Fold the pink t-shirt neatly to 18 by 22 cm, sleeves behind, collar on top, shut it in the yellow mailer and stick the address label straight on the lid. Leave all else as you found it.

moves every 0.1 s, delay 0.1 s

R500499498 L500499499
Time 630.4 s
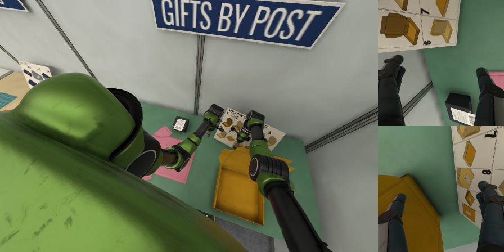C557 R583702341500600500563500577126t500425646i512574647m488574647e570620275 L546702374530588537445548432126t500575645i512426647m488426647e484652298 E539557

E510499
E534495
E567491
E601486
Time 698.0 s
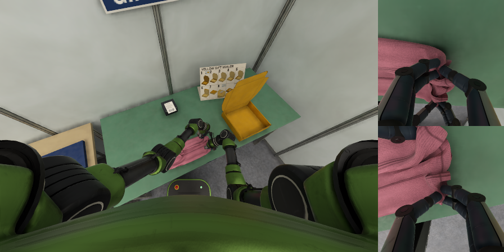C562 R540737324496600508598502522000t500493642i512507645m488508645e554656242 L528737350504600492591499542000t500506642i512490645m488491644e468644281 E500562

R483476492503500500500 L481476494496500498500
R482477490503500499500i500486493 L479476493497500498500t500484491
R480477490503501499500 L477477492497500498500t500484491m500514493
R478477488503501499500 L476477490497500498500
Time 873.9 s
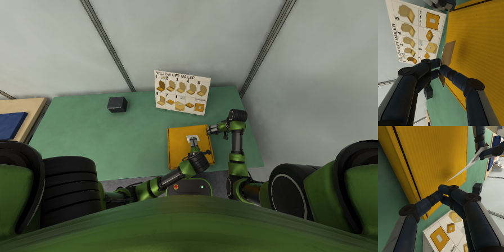C562 R532691335424565498435424499000t500496644i512504646m488505646e555656251 L505683317490547588505588454000t500506643i512493646m488493646e434655238 E500562

hold
hold
R499500499 L500500499
L500501499
R497501499500499500500 L500503498
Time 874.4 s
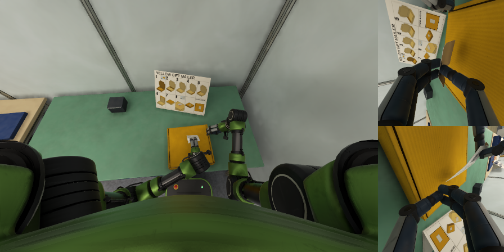C562 R532691335424565498435424499000t500496644i512504646m488505646e555656251 L505683317490547588505588453000t500506643i512493646m488493646e434656238 E500562

R496501499 L500506498500501500500
R494501499501498499500 L501508497
R492502499 L501509497
R490502498501498498500 L501510496
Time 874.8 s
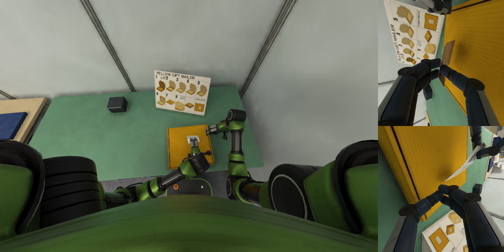C562 R531691335424565497435424498000t500496644i512504646m488505646e555656251 L506685317490547588505588453000t500506643i512493646m488493646e434655238 E500562

R488503498500498498500 L501510494
R487503498 L501510492
R487503498500498499500 L501509491
R486503498500498499500 L501509490
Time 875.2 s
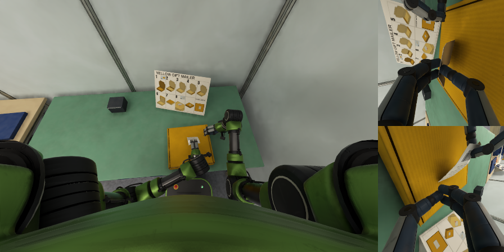C562 R527693334425566496434425496000t500496644i512504646m488505646e554656251 L506688315490547588505588453000t500506643i512493646m488493646e433655238 E500562

R485504497500498499500 L500509490
R484504497500498498500 L500510490
R483504497 L500510491
R482504497500498498500 L500510492499500500500
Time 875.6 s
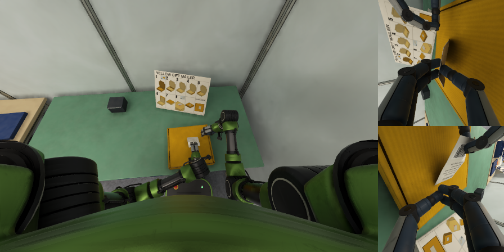C562 R523694334426567494433426495000t500496644i512504646m488505646e554656251 L506691312490547588505588453000t500506643i512493646m488493646e432655238 E500562

R480504497 L501510493
R479504496501498499500 L500511493
R479504496 L500511494499500500500
R480504496500499499500 L500510494
